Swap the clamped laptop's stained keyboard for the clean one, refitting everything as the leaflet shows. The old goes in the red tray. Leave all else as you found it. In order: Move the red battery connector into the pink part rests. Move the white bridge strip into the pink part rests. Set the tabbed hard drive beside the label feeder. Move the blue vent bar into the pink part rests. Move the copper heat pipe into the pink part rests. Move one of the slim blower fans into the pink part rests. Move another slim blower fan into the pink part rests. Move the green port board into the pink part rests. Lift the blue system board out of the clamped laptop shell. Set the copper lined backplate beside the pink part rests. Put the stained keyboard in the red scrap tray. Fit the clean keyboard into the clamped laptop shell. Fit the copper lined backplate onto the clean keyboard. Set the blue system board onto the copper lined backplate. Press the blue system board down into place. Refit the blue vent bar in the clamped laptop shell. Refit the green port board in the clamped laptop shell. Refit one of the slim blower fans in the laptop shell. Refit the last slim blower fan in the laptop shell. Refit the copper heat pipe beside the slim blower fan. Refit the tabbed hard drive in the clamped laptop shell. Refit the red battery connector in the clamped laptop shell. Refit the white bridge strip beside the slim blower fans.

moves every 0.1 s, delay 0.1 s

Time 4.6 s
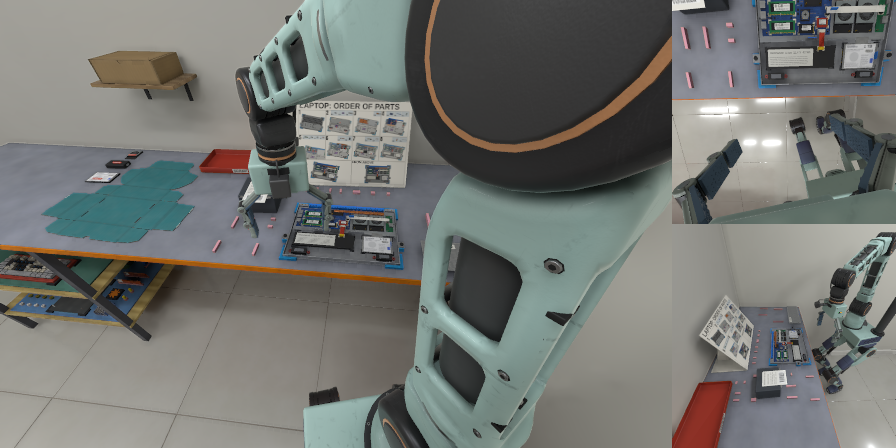C544 R478601346500600500599500513138e522506275

hold
B504500497
B515498489
B530496479
B543494469
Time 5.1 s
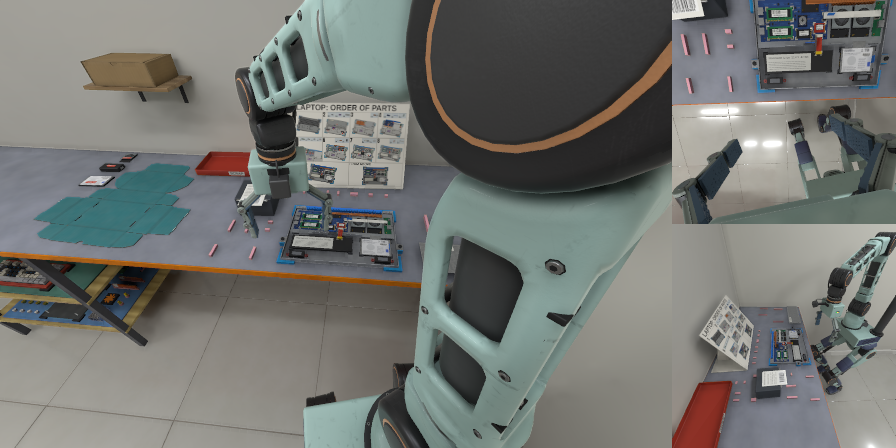C544 R478601346500600501599500513138e522506275

B552493462
B558492457
B559492457
B556492459
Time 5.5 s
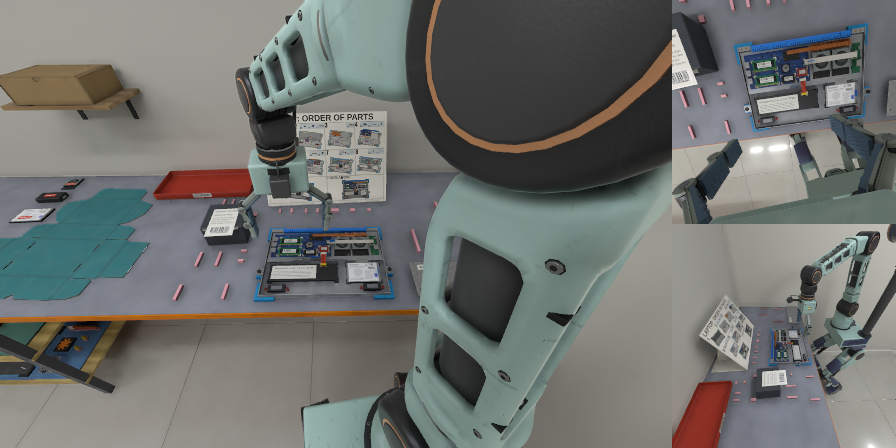C544 R478601346500600500599500513138e523506275

B549493464
B539495471
B525497481
B511499492
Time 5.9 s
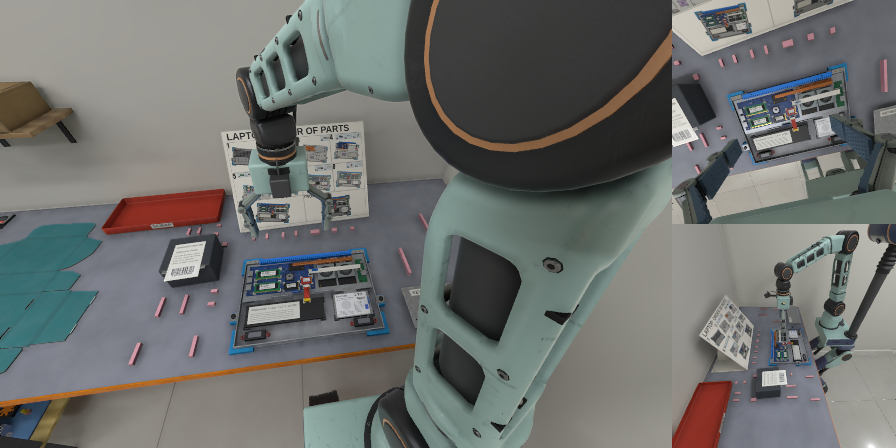C544 R478601346500600500599500513138e522506273

hold
hold
hold
hold
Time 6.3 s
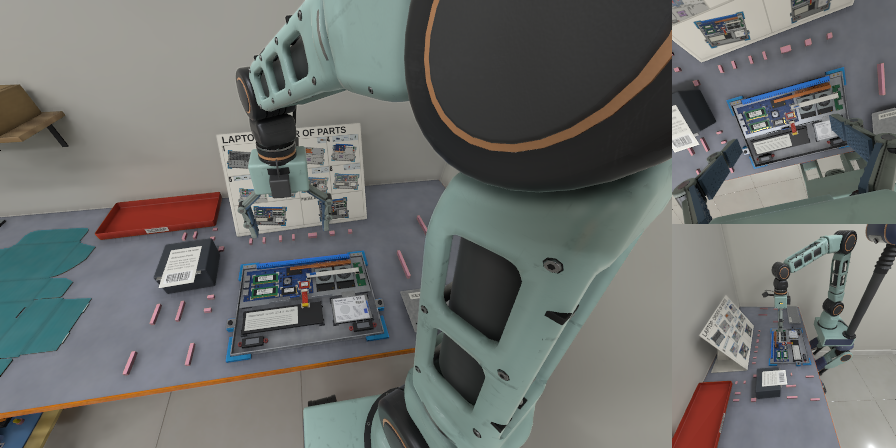C544 R478601346500600500599500513138e522506275

hold
R500500500500499500460
R500500499500497500460
R501500497500493500460
R502500496500489500460
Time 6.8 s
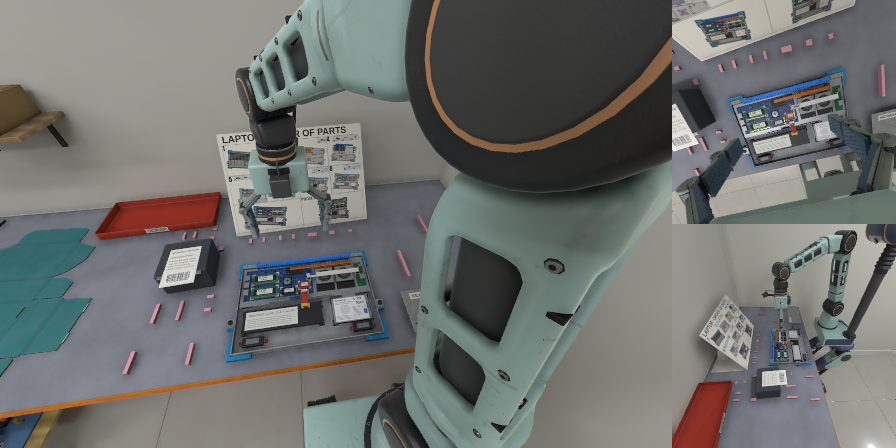C544 R478601346500600500599500515130e522506275

R502500495500486500460
R502500494500483500460
R502500493500482500465
R502500493500482500500
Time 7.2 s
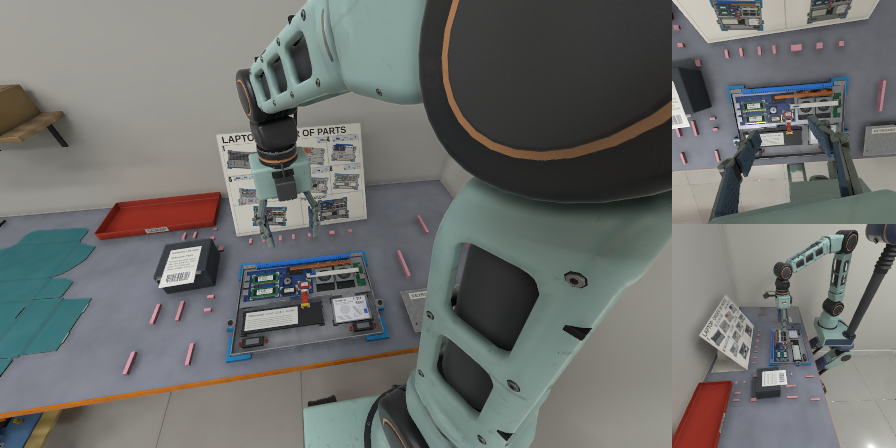C544 R479601344500600500594500534074e524505273

R502500493500482500500
R502500493500482500500
R502500494500482500500
R502500494500482500500
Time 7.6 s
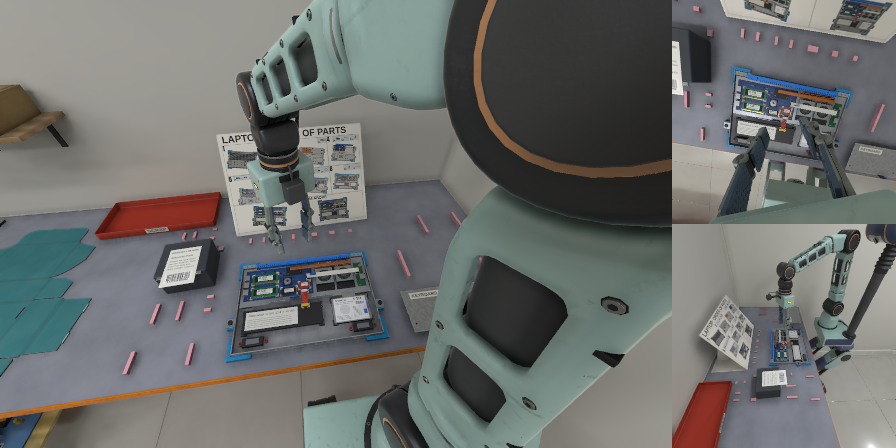C544 R480601341500600501579500561054e525505270

R502502493499481500500
R502505493499481500500
R502512493500482500500
R503518493500482500500
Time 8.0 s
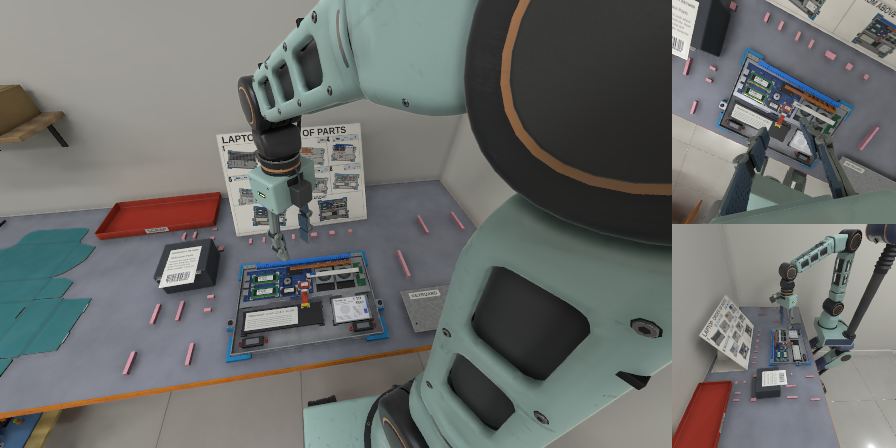C544 R481603338500600500559500581054e526505268

R503522493500482500500
R502523494500482500500
R502524493500482500500
R502523493500482500500
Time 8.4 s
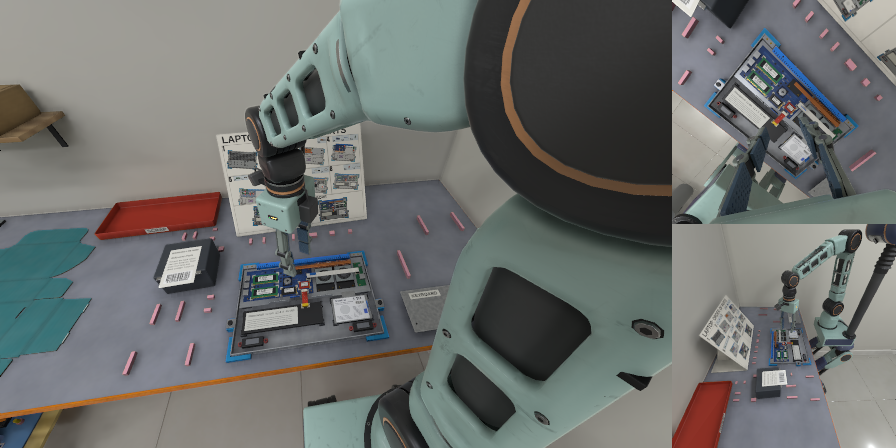C544 R482612335500600500534500594054e525505269

R502523493500482500500
R502523494500482500500
R502524494500483500500
R503524494500483500500
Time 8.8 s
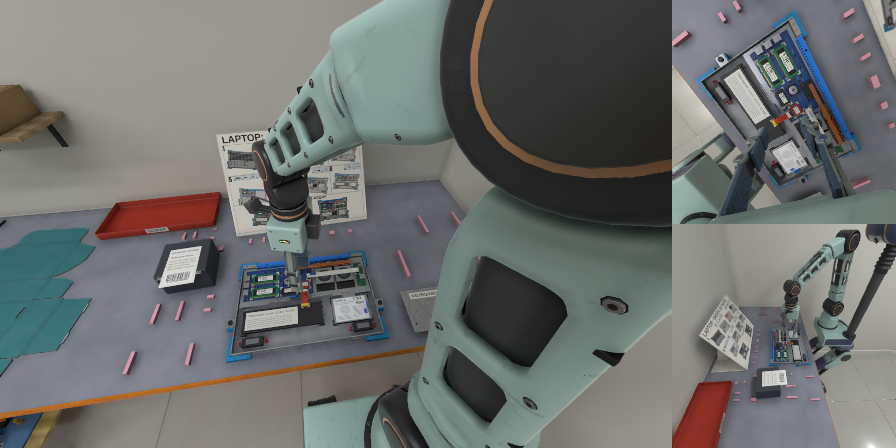C544 R483621332500600500511500599054e524505271

R502523495501486500500
R501521496501489500500
R501518497500493500500
R500513499
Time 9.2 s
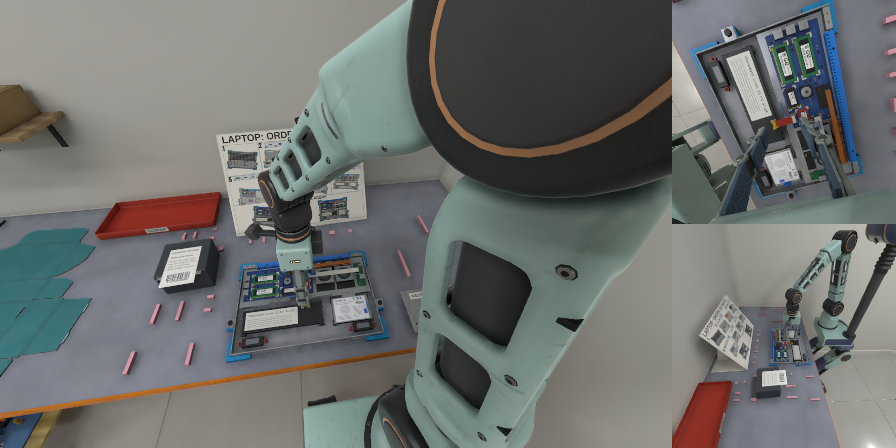C544 R483632330500600500489500599054e522506275

R500508500
R500503500
R500501500
hold
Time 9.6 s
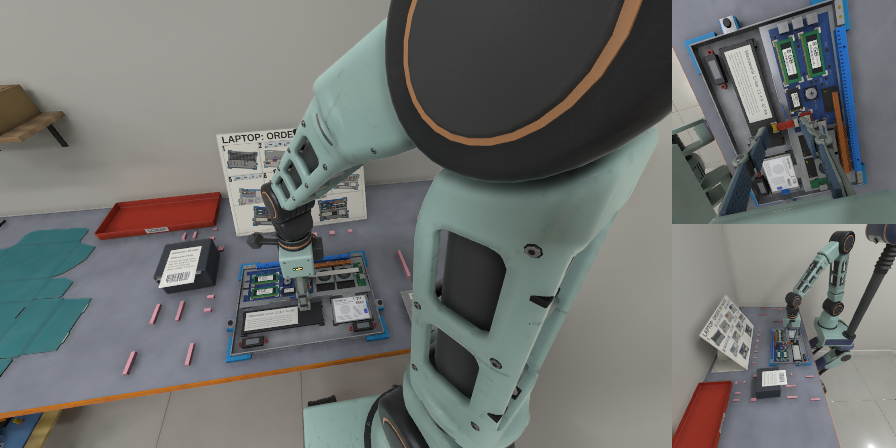C544 R483636330500600500487500599054e521506278

hold
R500500500
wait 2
R500502501
R500504502
R500507502
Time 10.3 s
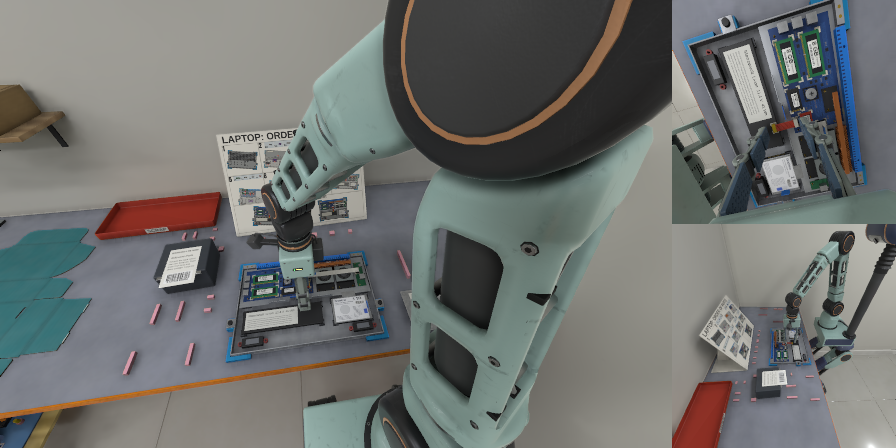C544 R483636330500600500487500599054e521507278

R500508500
R500506500
R500503500501499501500
hold
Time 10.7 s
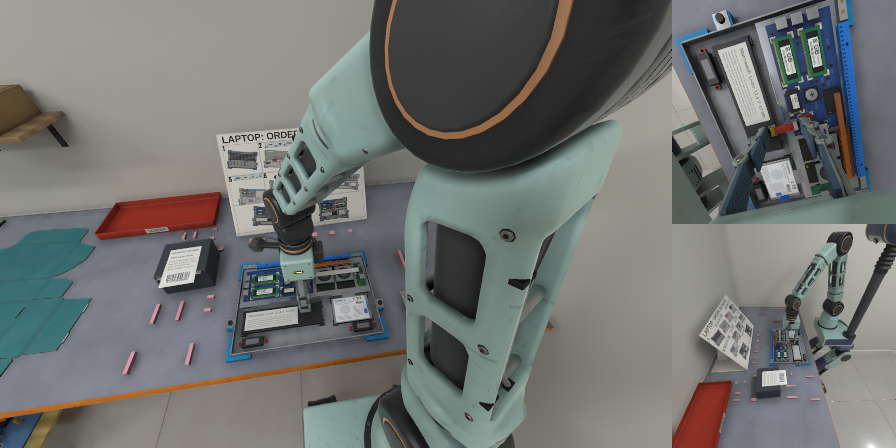C544 R483639330500600500487500599054e520507280

R500500499500500500500
R500500500
R500500500500500500480
hold
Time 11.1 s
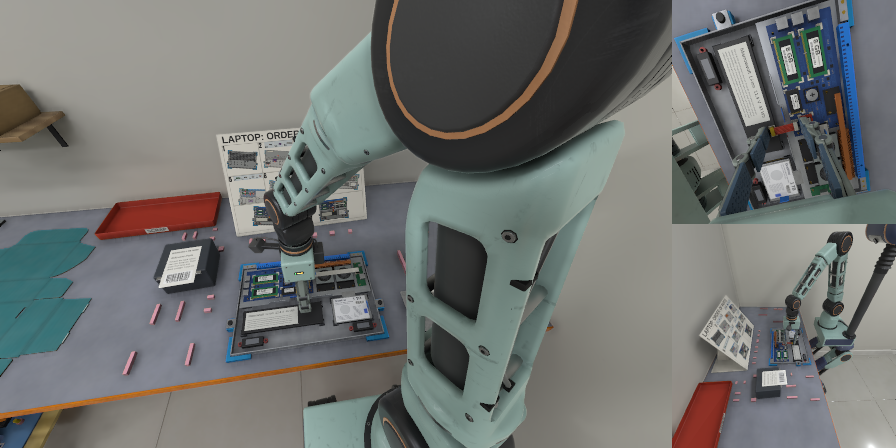C544 R483639330500600500486500599054e520507280

hold
hold
hold
hold
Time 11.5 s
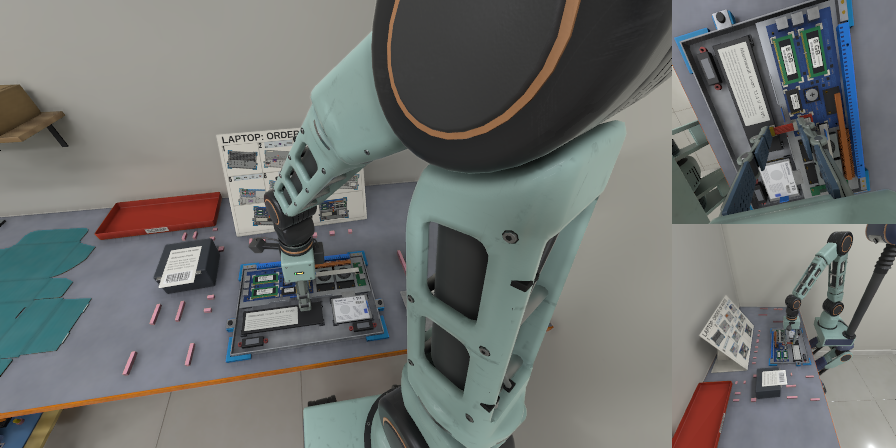C544 R483639330500600501486499599045e520507280

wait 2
R500502500
R500503500
R500503500500500498500
R499503500501500496500
R499503500501500493500
R498503500501500491500
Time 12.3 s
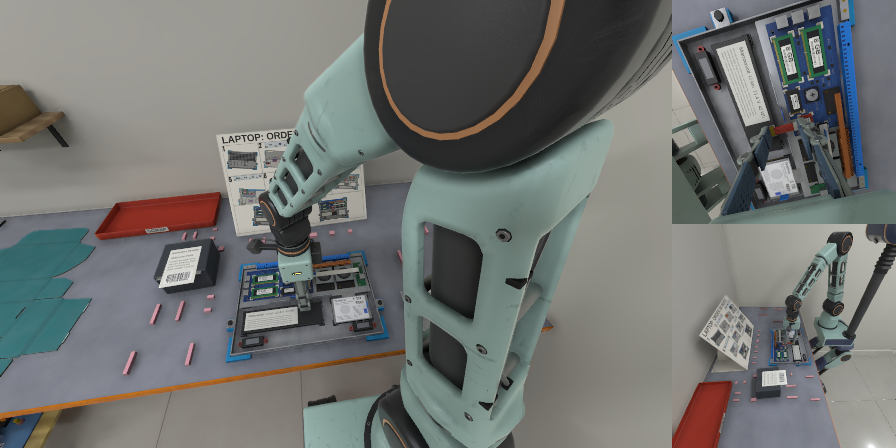C544 R483639331505600501486499599045e518508281

R498503500501500493500
hold
R500500500
R500497500500500500500
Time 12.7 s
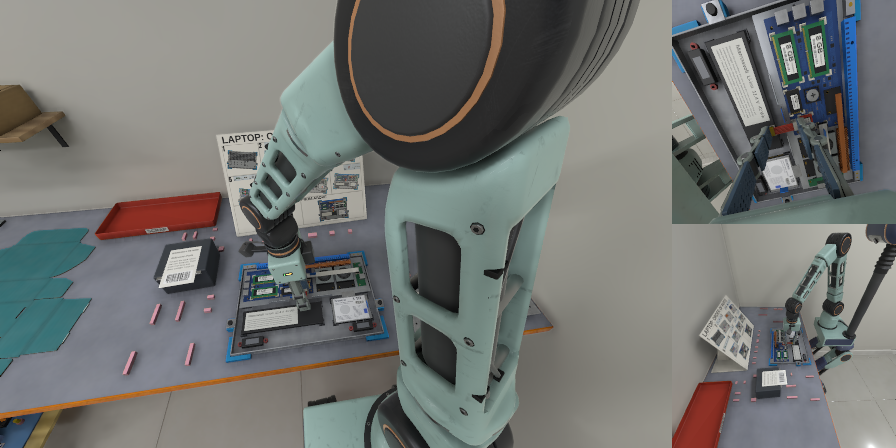C544 R483639330511599502486500599045e516508282

R500494500
R499494500
R500496500
hold
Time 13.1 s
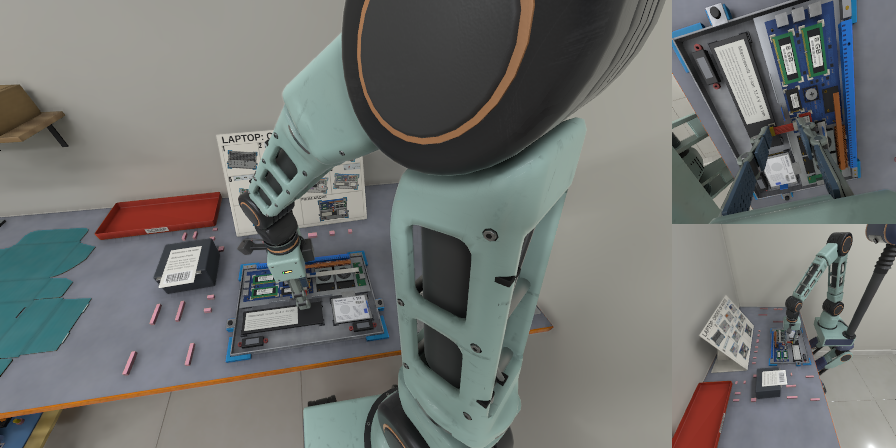C544 R483637330512599502486500599045e517508281

R500500500
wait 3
R500497500
R499494500
R496489500
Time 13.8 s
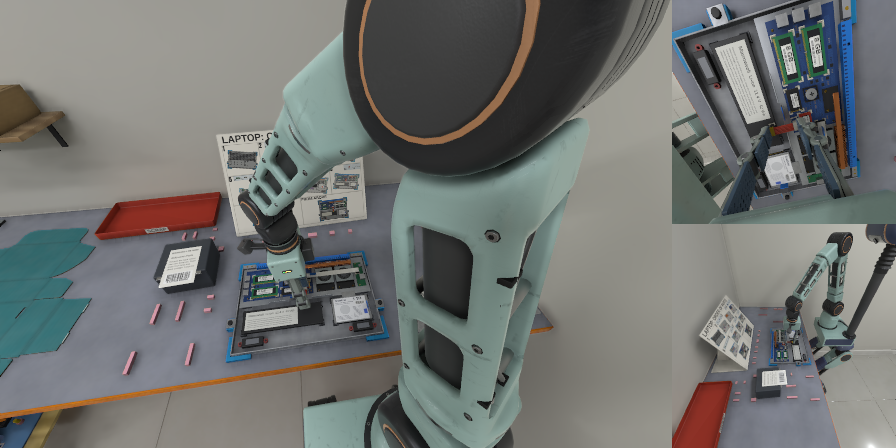C544 R483636330512599502486500599045e517508280

R492486500
R480489501501500501500
R468495501501500502500
R458499501501500503500
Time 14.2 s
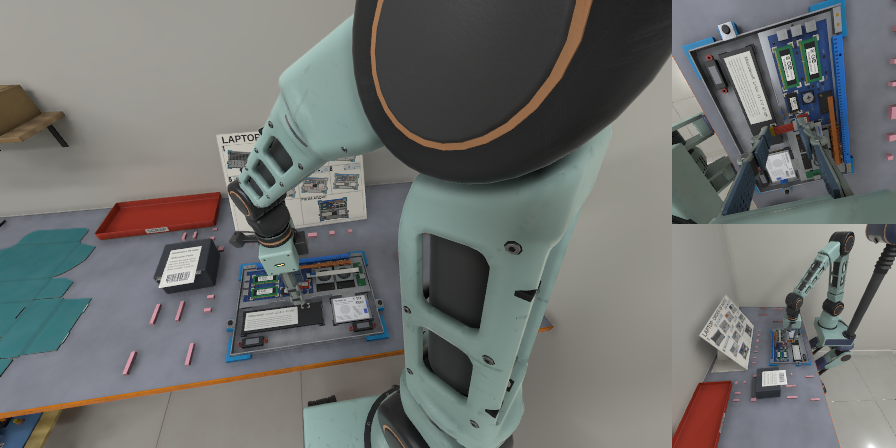C544 R476631331511599503487499599045e516508280

R452500501501500504500
R450500501501500505500
R450501501501500505500
R450501501502500505500
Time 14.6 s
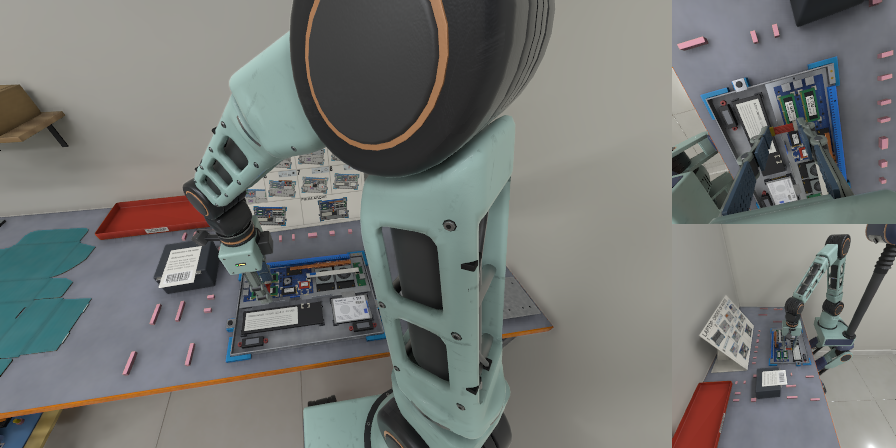C544 R456631331506600504487497599045e508511286

R452501501502500505500
R461503500501500504500
R470508500501500503500
R482514500
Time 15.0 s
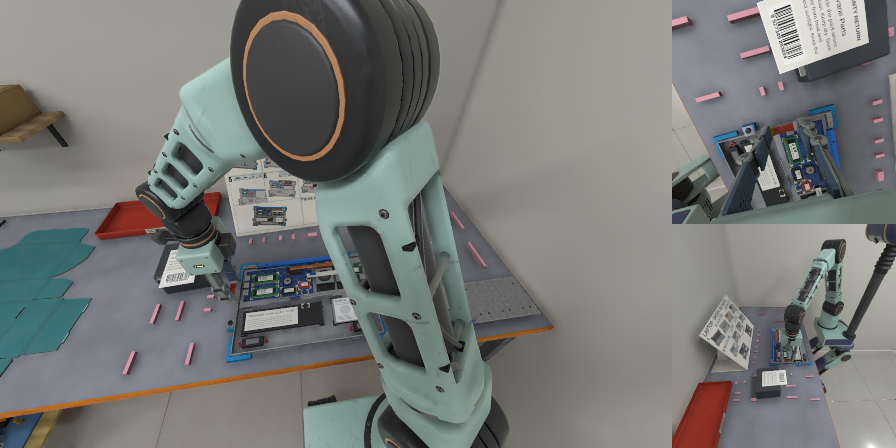C544 R437632332501600506487494599045e499516291

R493518501
R498518501
R500516500500500501500
R500513499
